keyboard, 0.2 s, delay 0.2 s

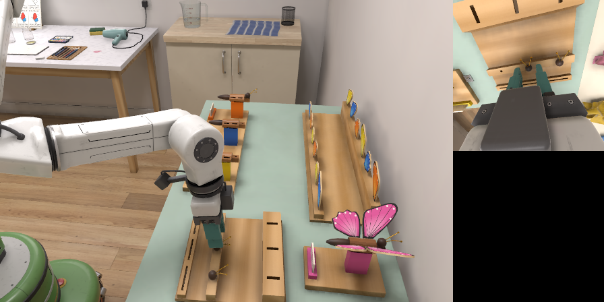R -29 569 538, 12 99 -2, -9 0 -100, 31. Base. Camera 638, -1 56 83, 100 2 0

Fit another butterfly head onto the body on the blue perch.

> d1 f7 w1
